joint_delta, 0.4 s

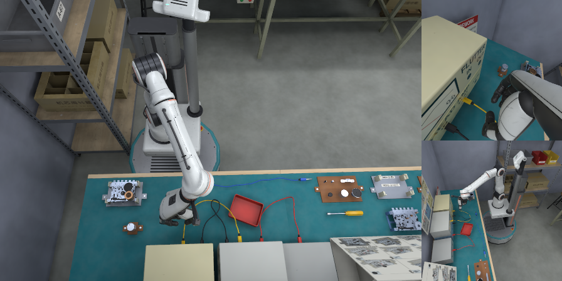R joints -25 4 108 -52 81 107, 563 126 74, 24 24 -94, 4 -97 -24, 11, tips 24 43 155, 25 90 156, 9 62 104, -14 58 93, -30 55 84. Torso joints 304. Base. Camera 731 223 1164, -44 1 -90, 1 100 1

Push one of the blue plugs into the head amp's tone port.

R481488501501585546499t499500500i500500500m500500502r500499501l500500500 B500500500
